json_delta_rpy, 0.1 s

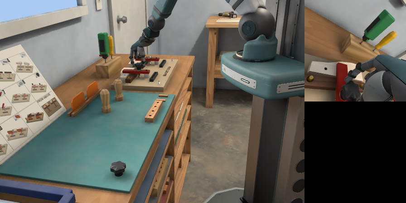R 363 -505 892, 0 0 -100, 48 -88 0, 9, tips -2 30 124, 33 63 125, 7 44 70. Base. Camera 671 857 1284, -24 -89 -39, -96 27 -3

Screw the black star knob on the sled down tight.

{"arm": {"grip": 0.00}}
